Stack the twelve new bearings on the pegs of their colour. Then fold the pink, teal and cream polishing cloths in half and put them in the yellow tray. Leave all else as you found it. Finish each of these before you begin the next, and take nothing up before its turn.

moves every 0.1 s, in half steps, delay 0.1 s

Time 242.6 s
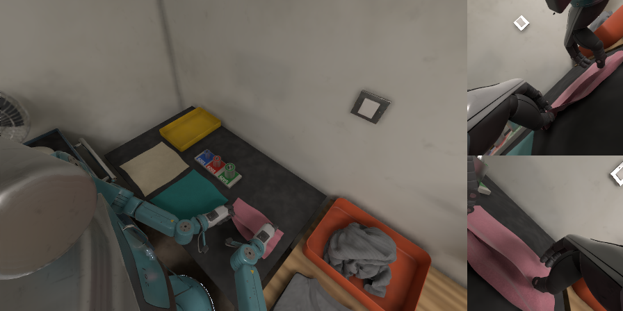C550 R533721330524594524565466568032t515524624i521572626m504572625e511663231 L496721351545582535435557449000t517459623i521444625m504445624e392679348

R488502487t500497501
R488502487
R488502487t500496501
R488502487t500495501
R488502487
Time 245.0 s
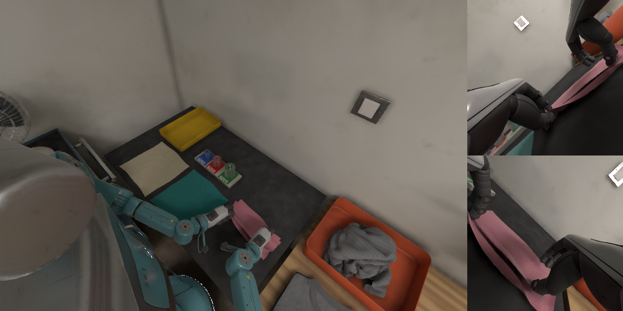C550 R529720326523594524565467568038t515518625i521572626m504572625e511664227 L496721351545582535435557449000t517459623i521444625m504445624e392679348

R503486503 L500492500t499513502i500491501m500490501
R502476501 L498492499t499520502i500483501m500485501
R500466500t500500499 L497492497t499516501i500486500
R500460500t500499500 L497494497t499508500i500493500
R500472500 Lt500502500
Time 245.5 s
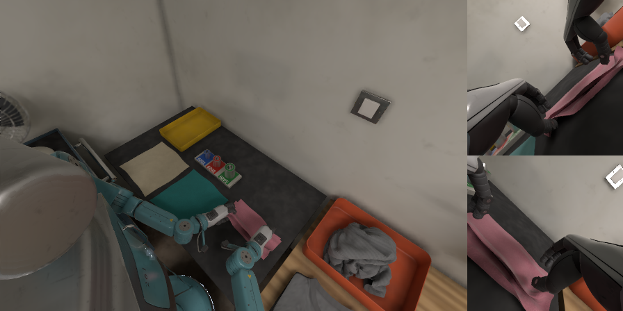C550 R530716326524594524565466568033t515523625i521572626m504572625e512663226 L496719350545582535435557449030t515476625i521430625m504431626e391679348

hold
hold
hold
R501492496499500502500e510490498 L498496496t500505500i500495500m500495500
R502484489496500505500 L494488492499500502500t500508500i500492500m500492500
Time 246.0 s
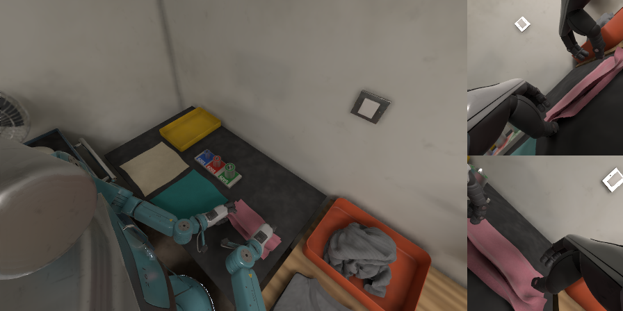C550 R530712326523594524565466568034t515522625i521572626m504572625e514661226 L495718350545582535435557449036t515479625i521428625m504428626e391679348

R504470474493500508500 L489476488497500503500
R506456463489500509500 L486468488496500505500
R507452458487500512500 L490468497492502509500
R508454457487500512500 L496472505491504513500
R512456455487500512500 L499474510490508515500
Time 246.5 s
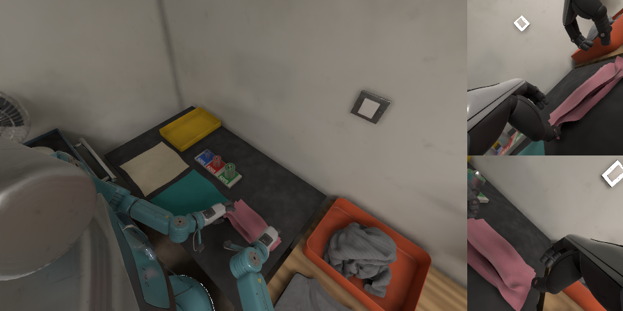C550 R531702317516597517567477570034t515522625i521572626m504572625e519655221 L493712348541586531432551448050t515485625i521421625m504421626e389678349

R515456455487500512500e529456469 L500474513488508516500
R516458453488500511500e526456470 L501472514488508516500
R518462452488500511500 L501472514488508516500
R518462452488500511500 L501472514488508516500
R518462455488500511500 L501474514488506516500
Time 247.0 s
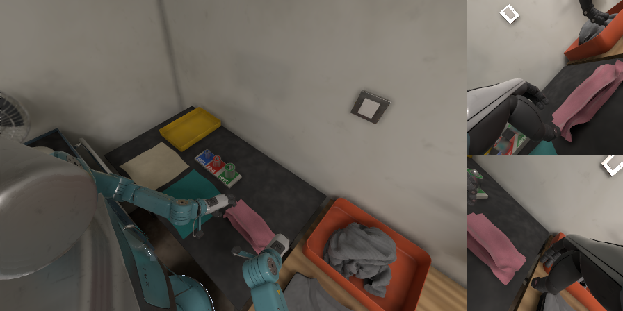C550 R535690303505600505569493572034t515522625i521572626m504572625e526643210 L492704351528594518421533449050t515486625i521421625m504421626e392674359

R513470466491500508500 L501480511492504512500
R508484478495500506500 L500488506495504506500
R503492490497500503500 L500494503
L502498501499500502500
L500500500
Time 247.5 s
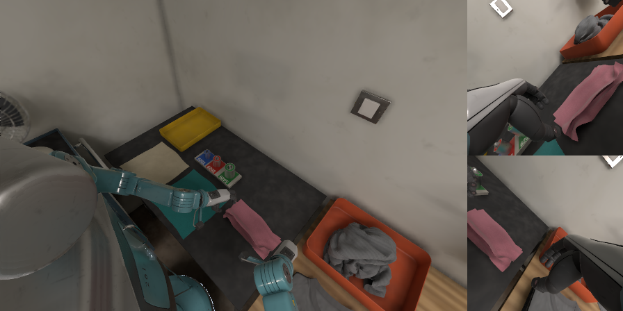C550 R536686297500600500569500572034t515522625i521572626m504572625e528639206 L492701353522597513417526450050t515486625i521421625m504421626e394672362

hold
hold
R493504508t500501500i500499500m500499500 L500498497t500493500i500506500m500506500
R488508516501500498500 L498496496499500502500i500510500e505496507
R477516530504502495500 L498492493496500505500i500505500m500506500
R467522545505504494500 L498488490495500509500t500495500i500505500m500505500
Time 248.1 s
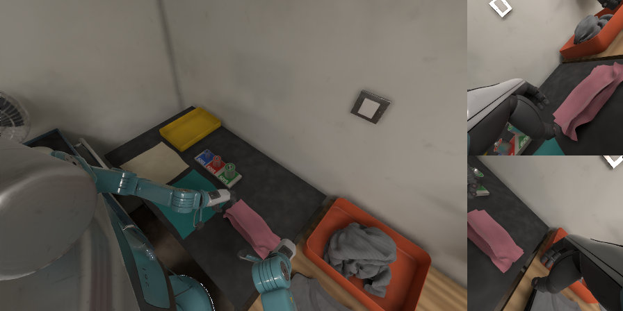C550 R535687299500600501569499572033t515523625i521571626m504571625e528640208 L492701352522597513417525450040t515481625i521426625m504425626e394672362

R460526553508504494500 L498486487495500509500t500497500i500501500m500502500
R458526551508502494500e487532549 L496486486495500509500t500493499i500505499m500502499
R460526550507502492500e485528551 L496488486495500509500t500499500i500501500
R461524548505502494500 L498488487495500509500m500501500
R472520536504502495500 L499490492495500506500
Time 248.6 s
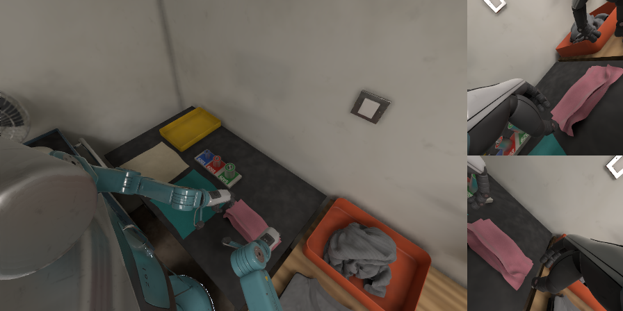C550 R525694314507600507571490570032t515523625i521571626m504571625e523650223 L491697348513599508416516449029t515475624i521431625m504430625e399672362

R483512523 L500494494496500505500
R492504509503500500500
hold
R500500500
L500500500
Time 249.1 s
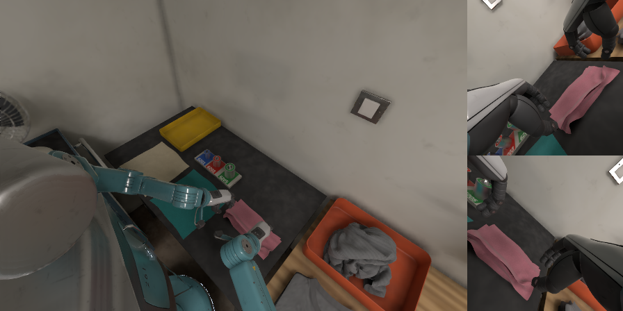C550 R521696318508599509571488569032t515523625i521571626m504571625e522652226 L490696347510599506415512448030t515476625i521431625m504430625e401672362

hold
Le508480531
Le516458558
Le521448565
L500500500e523446559
Le525444553
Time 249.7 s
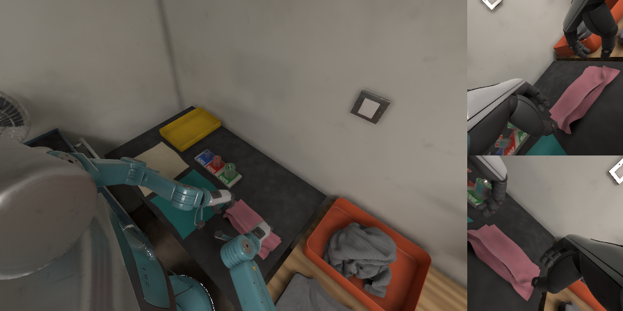C550 R521696318508599509571488569032t515523625i521571626m504571625e522652226 L490696347510599507415512449030t515476625i521431625m504430625e404665371

Le528440548
Le529440543
Le531440537
Le532438533
L500498500e536436528
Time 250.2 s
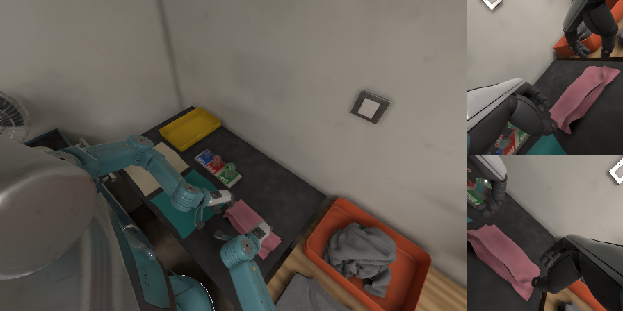C550 R521696318508599509571488569032t515523625i521571626m504571625e522652226 L490696347511599507415512448030t515476625i521431625m504430625e413646385

Le537436524
Le537436518
Le535440512
hold
L500500500
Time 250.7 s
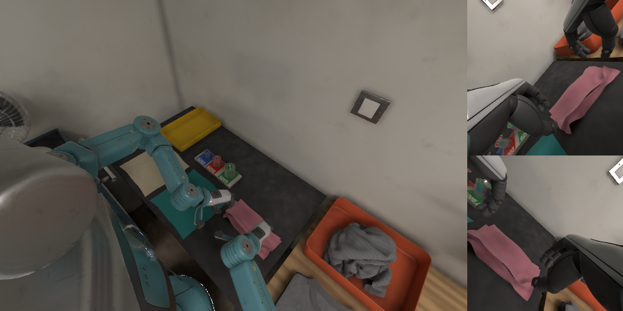C550 R522696318508599509571488569032t515523625i521571626m504571625e522652226 L490696347511599506415512448030t515476625i521431625m504430625e421633388

hold
hold
R499504502e492514501 L500504500e493516499
R499518502e474552496 L501516498e472566492
R500536500e460586495 L500534500e456614483
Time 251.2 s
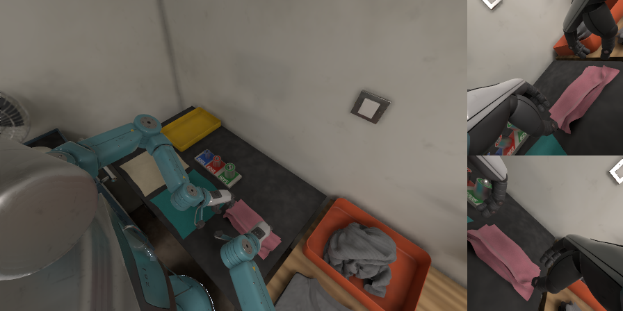C550 R521698318508599509571488569032t515523625i521571626m504571625e520657226 L491697347510599506415512449030t515476625i521431625m504430625e419638388

R501550498e454600495 L499550502e453632475
R500554500e452600498 L499556502e456630468
R500550500e456590502 L500550500e463616466
R500542500e462580504 L500542500e472602468
R500534500e462576507 L500536500e476598464
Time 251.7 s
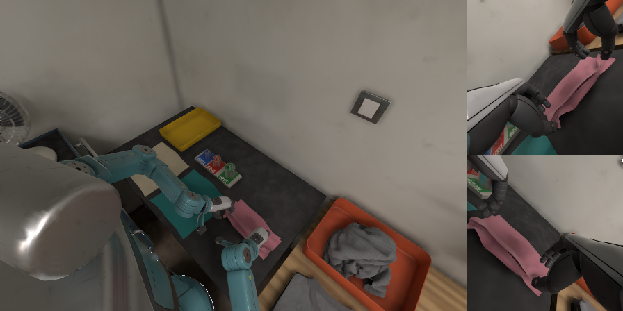C550 R521710318508599509571488569032t515523625i521571626m504571625e510677225 L490709347510599506415512448030t515476625i521431625m504430625e410665382

R501524498e460572510 L501524498e478594458
Re462548510 Le480568459
R500500500 L500500500
hold
hold
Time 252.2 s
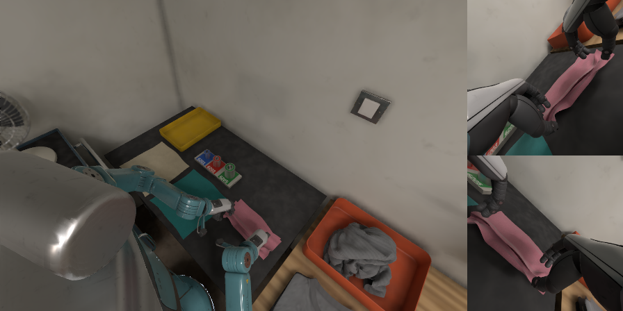C550 R521713318508599509571488569032t515523625i521571626m504571625e501692227 L490713347510599506415512448030t515476625i521431625m504430625e405683373

hold
R505506494501498496500 L510506501500492500500
R512510489504498493500 L519510503500486500500
R512516489504498495500 L521514503500490500500
R509520492 L516518503
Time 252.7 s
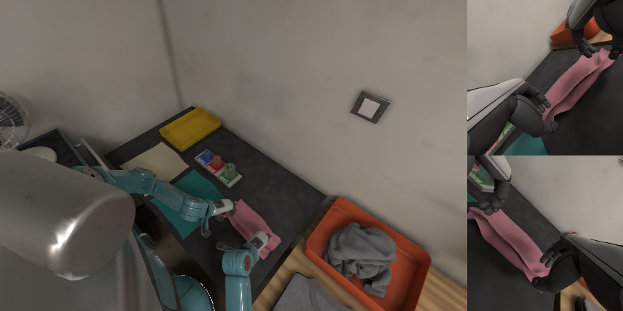C550 R523715317511599510570485570032t515523625i521571626m504571625e501691225 L493715348510599507418512443030t515476625i521431625m504430625e407684371

R504524495 L507524501
R501526498 L503526500
R500524500 L500522500
R499518502 L500518500
R500512500 L500512500
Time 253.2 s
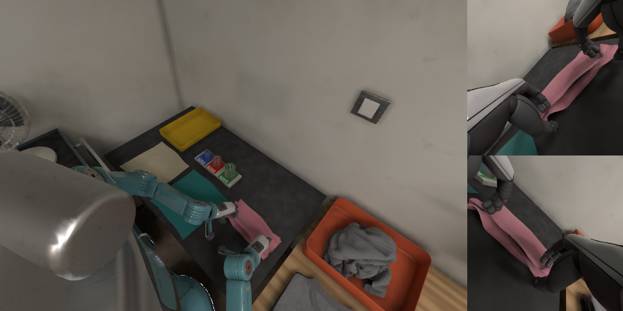C550 R524721316511599511570484570032t515523625i521571626m504571625e500692222 L494721348510599507419512443030t515476625i521431625m504430625e408686369

hold
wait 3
R500502500 L500502500
L500504500
L500504500
R500504500 L500504500
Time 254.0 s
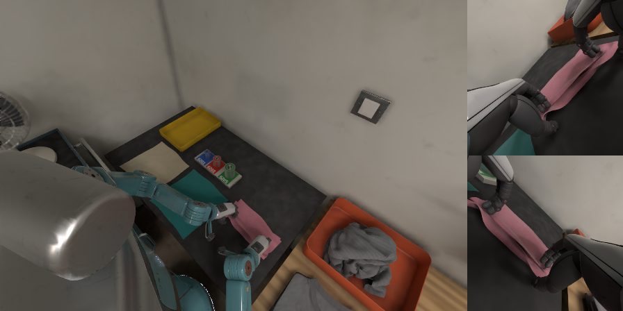C550 R524722316511599511570484570032t515523625i521571626m504571625e500692221 L495722348510599507419512443030t515476625i521431625m504430625e407686369

hold
L500504500
R500502500
hold
Rt500499500
Rt499499499
hold
Rt500498500
Lt501500499
hold
R502502501i500498500 L502502501t501498500i500501500m500501500
R503502503t500503499i500496499m500498499 L503502503t501493499i500504499m500502499
R505502504t501508499i500494499m500497499 L505502504t501490499i500506499m500503499
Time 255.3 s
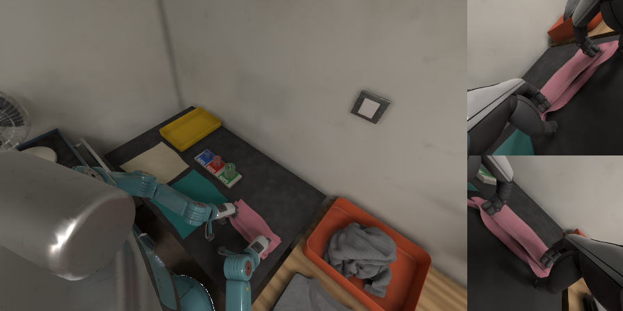C550 R524722316511599511570484570032t515523624i521570626m504571625e500692222 L495722348510599507419512443030t515476624i521431625m504431625e407686369

R505502504t501510498i500494498m500496499 L506502505t501490498i500505499m500503499
R505502504t500506499i500496499m500498500 L505500504
R505500504t500505499i500496499m500497500 L503500503t500495499i500503499m500503500
R503502505t500504500 L503500503t500498500i500502500m500502500
R503502505i500497500m500498500 L505500504t499503502i500501501m500502501
